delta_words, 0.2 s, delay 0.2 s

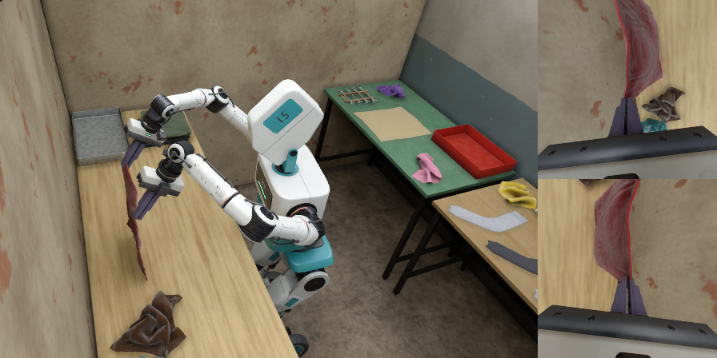R -401 949 1107, -50 84 -21, -77 -55 -33, 4. L -301 949 871, -50 84 -21, 77 54 33, 3. Base. Camera 2134, 7 66 75, 99 -11 0

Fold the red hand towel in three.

R right 0 open 2 L right 0 tipaway 0 close 3 B500500500
